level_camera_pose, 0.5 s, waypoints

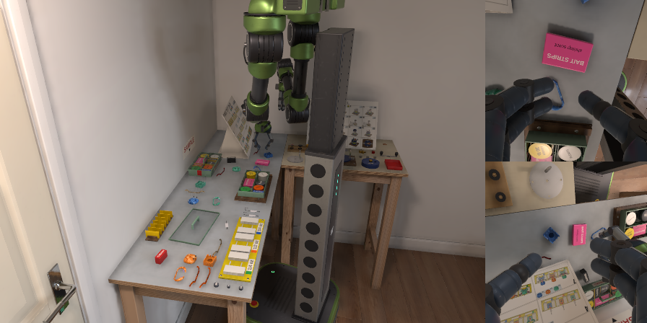R 219 603 2009, -7 94 -34, -18 -35 -92, 48, tips 0 -33 145, 12 32 146, -12 32 147. L 104 778 1859, 0 100 0, 99 0 -16, 25, tips 0 21 145, 12 -20 146, -12 -21 147. Base. Camera 893, 0 42 91, 100 1 0
R555651752493594466482465408048t500500500i500500500m500500500 L526695715500600500599500484025t500500500i500500500m500500500 B500500500

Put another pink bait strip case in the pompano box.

L527694722500600500596501472024t500499500 B500501500
